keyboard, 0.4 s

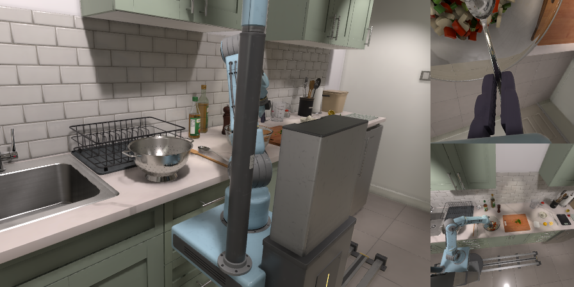R 247 267 1336, 26 92 30, 39 -38 84, 7. Base. Camera 1351, 1 29 96, 100 -5 0

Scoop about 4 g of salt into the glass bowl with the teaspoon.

> a14 r4 s2 i2 l16 x6
